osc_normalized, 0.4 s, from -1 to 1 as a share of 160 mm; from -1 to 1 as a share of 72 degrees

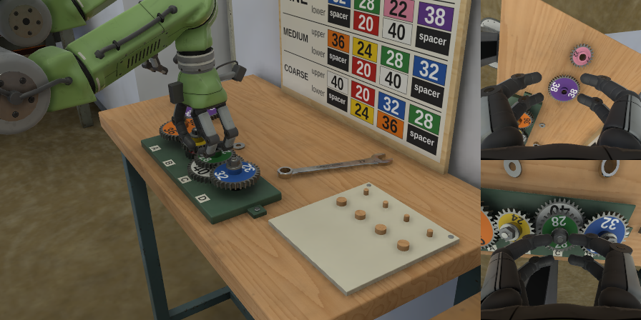R 400 -114 61, 0 0 -100, 12 -99 0, 21, tips 19 -19 131, 18 18 131, -18 19 131, -18 -19 131. L 479 240 106, 0 0 -100, 93 36 0, 55, tips 18 35 135, 18 -36 135, -18 -35 135, -18 35 135. Base. Camera 92 -864 466, 39 79 -47, 88 -47 -7

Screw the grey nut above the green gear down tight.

[0.000, -0.002, -0.001, 0.000, 0.001, 0.011, 0.81, 0.000, 0.038, -0.003, 0.000, -0.035, 0.001, 0.000, -0.032, 0.000, 0.000, 0.033, -0.001, 0.000, 0.000, 0.000, 0.000, 0.000, 0.000, 0.13, 0.000, 0.000, 0.000, 0.000, 0.000, 0.000, 0.000, 0.000, 0.000, 0.000, 0.000, 0.000, 0.000, 0.000, 0.000]
